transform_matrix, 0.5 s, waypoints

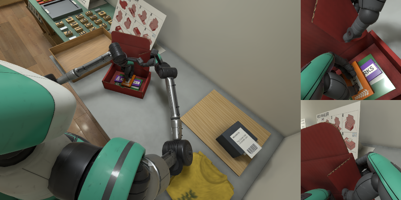R 632 -72 135, 13 81 -57, 99 -15 0, 28, tips 14 21 124, 21 64 125, 4 63 125, -13 62 122, -28 60 109. L 556 -5 58, -27 -1 -96, -96 0 27, 18, tips 15 -29 125, 23 -61 125, 6 -63 125, -10 -40 66, -21 -39 60. Base. Camera 47 -263 734, 51 12 -85, 30 -95 4
right matrix: 0.085 0.988 0.126 0.632 0.560 -0.152 0.814 -0.072 0.824 0.001 -0.567 0.135; gripper: 0.028; thumb: 0.014 0.021 0.124; index: 0.021 0.064 0.125; middle: 0.004 0.063 0.125; ring: -0.013 0.062 0.122; little: -0.028 0.060 0.109
left matrix: 0.000 -0.963 -0.269 0.556 -1.000 0.002 -0.008 -0.005 0.009 0.269 -0.963 0.058; gripper: 0.018; thumb: 0.015 -0.029 0.125; index: 0.023 -0.061 0.125; middle: 0.006 -0.063 0.125; ring: -0.010 -0.040 0.066; little: -0.021 -0.039 0.060
base: 0.000 0.000 0.000

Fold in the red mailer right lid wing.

right matrix: 0.087 0.988 0.128 0.631 0.560 -0.155 0.814 -0.071 0.824 0.001 -0.567 0.134; gripper: 0.018; thumb: 0.015 0.021 0.124; index: 0.021 0.055 0.125; middle: 0.004 0.053 0.125; ring: -0.013 0.052 0.122; little: -0.028 0.056 0.109
left matrix: 0.001 -0.956 -0.293 0.554 -1.000 0.000 -0.003 -0.004 0.003 0.293 -0.956 0.043; gripper: 0.033; thumb: 0.015 -0.029 0.124; index: 0.028 -0.084 0.128; middle: 0.006 -0.071 0.128
